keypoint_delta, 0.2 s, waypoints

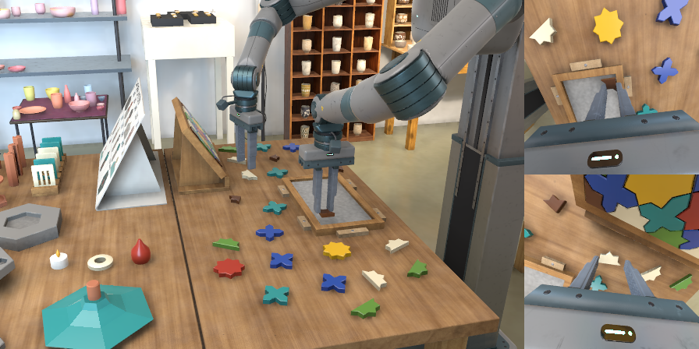R -45 630 1568, 0 100 0, -49 0 87, 61. L 161 624 1248, 0 100 1, -97 0 -24, 23. Base. Camera 683, 0 40 92, 100 -1 0

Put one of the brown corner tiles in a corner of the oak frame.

R500500500501500500501500500 L500501499523500505479500494 B500500500
